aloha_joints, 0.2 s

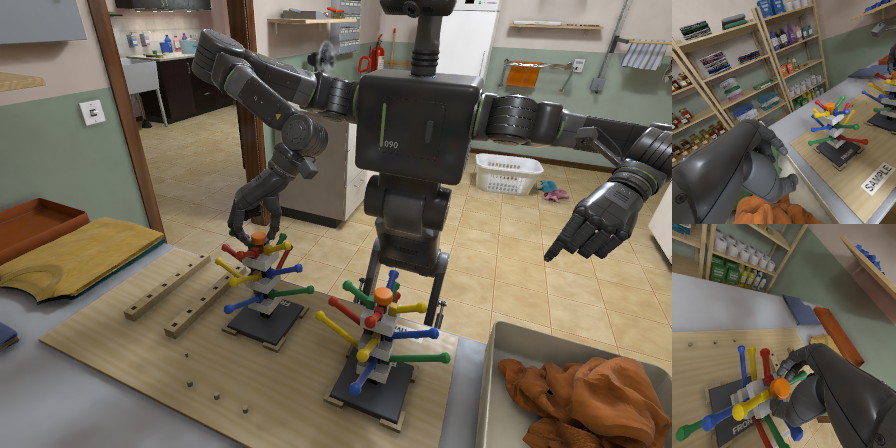R joints 117 35 -120 117 73 -90 129, 443 -201 246, 0 0 -100, 65 -76 0, 34, tips 15 23 124, 24 71 125, 6 72 125, -10 42 60, -22 40 55. L joints 114 103 -105 127 102 -46 10, 361 326 313, 15 -39 -91, -93 26 -26, 18, tips 15 -24 124, 16 -70 125, 6 -44 74, -10 -40 66, -22 -39 60. Torso joints 374. Base. Camera 959 189 644, -80 -34 -50, -40 92 2
[1.994, 1.803, -1.837, 2.221, 1.779, -0.795, 0.170, 0.19, 0.015, -0.024, 0.124, 0.016, -0.070, 0.125, 0.006, -0.044, 0.074, -0.010, -0.040, 0.066, -0.022, -0.039, 0.060, 2.034, 0.616, -2.102, 2.046, 1.271, -1.576, 2.245, 0.35, 0.015, 0.023, 0.124, 0.024, 0.071, 0.125, 0.006, 0.072, 0.125, -0.010, 0.042, 0.060, -0.022, 0.040, 0.055, 0.374, 0.000, 0.000, 0.000]

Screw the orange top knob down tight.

[1.994, 1.803, -1.836, 2.220, 1.780, -0.796, 0.170, 0.18, 0.015, -0.024, 0.124, 0.015, -0.070, 0.125, 0.006, -0.044, 0.074, -0.010, -0.041, 0.066, -0.021, -0.039, 0.059, 2.080, 0.797, -2.146, 2.173, 1.078, -1.295, 1.793, 0.35, 0.014, 0.023, 0.124, 0.024, 0.071, 0.125, 0.006, 0.071, 0.125, -0.010, 0.042, 0.062, -0.021, 0.039, 0.058, 0.373, 0.000, 0.000, 0.000]
